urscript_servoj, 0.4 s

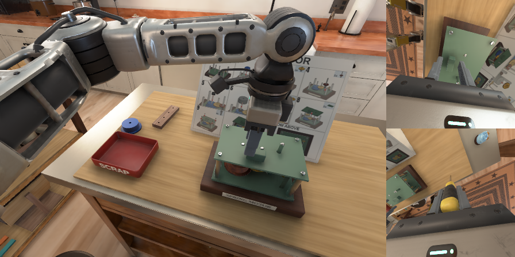R joints 127 65 -99 94 -73 113 -134, 403 -365 325, 2 -1 -100, -25 -97 0, 29. L joints 97 13 -87 91 97 -95 -11, 416 -7 182, -1 1 -100, 100 1 -1, 38. Torso joints 486. Base. Head 18 41. Camera 120 26 457, 72 24 -66, 31 -95 0
servoj([2.2206, 1.1356, -1.7291, 1.6433, -1.2736, 1.9678, -2.3451]) # right
rq_move(188) # right
servoj([1.6886, 0.2274, -1.5117, 1.5949, 1.6925, -1.6607, -0.1854]) # left
rq_move(166) # left
set_torso([0.486])
set_base([0.000, 0.000, 0.0000])
set_head([0.3175, 0.7153])

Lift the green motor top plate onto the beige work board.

servoj([2.2206, 1.1355, -1.7287, 1.6411, -1.2758, 1.9697, -2.3454]) # right
rq_move(211) # right
servoj([1.6748, 0.1650, -1.5185, 1.5340, 1.6718, -1.6458, -0.1865]) # left
set_base([0.000, 0.000, 0.0004])
